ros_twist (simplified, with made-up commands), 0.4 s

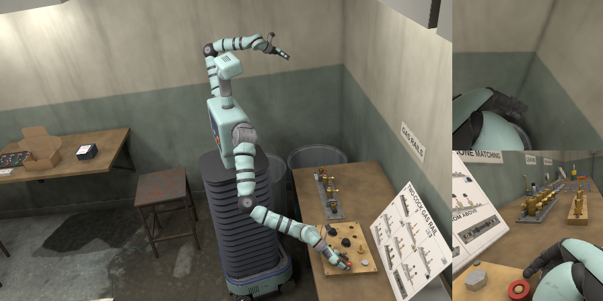R 260 -748 14, 77 -18 -61, -23 -97 0, 24, tips 13 14 104, 13 65 105, 5 37 62. L 426 236 598, 65 -54 -53, -41 -84 36, 81, tips 13 10 103, 18 -89 104, 3 -89 105. Base. Camera -292 -1665 1287, 12 84 -53, 96 -24 -16

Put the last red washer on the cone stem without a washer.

right_twist: {linear: {x: 0.001, y: -0.001, z: -0.001}, angular: {x: 0.00, y: 0.00, z: 0.00}}
right_gripper: {position: 0.020}
right_thumb: {thumb_x: -0.001, thumb_y: 0.009, thumb_z: 0.000}
right_index: {index_x: 0.000, index_y: -0.007, index_z: 0.000}
right_middle: {middle_x: 0.000, middle_y: 0.000, middle_z: 0.000}
left_twist: {linear: {x: -0.001, y: 0.000, z: 0.000}, angular: {x: 0.00, y: 0.00, z: 0.00}}
left_gripper: {position: 0.081}
left_thumb: {thumb_x: 0.000, thumb_y: 0.000, thumb_z: 0.000}
left_index: {index_x: 0.000, index_y: 0.000, index_z: 0.000}
left_middle: {middle_x: 0.000, middle_y: 0.000, middle_z: 0.000}
cmd_vel: {linear: {x: 0.000, y: 0.000}, angular: {z: 0.000}}
